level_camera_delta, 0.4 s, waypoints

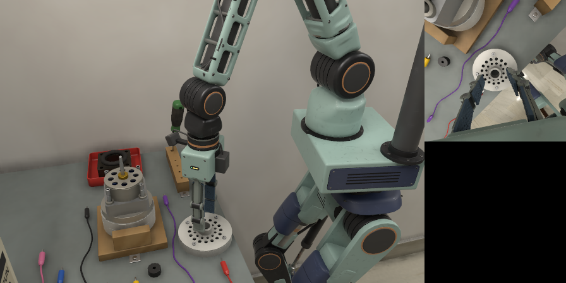R -18 571 655, 0 100 -1, 34 1 94, 56. Base. Camera 642, 0 51 86, 100 0 0

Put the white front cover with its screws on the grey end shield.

R500525499500500500500 B500500500
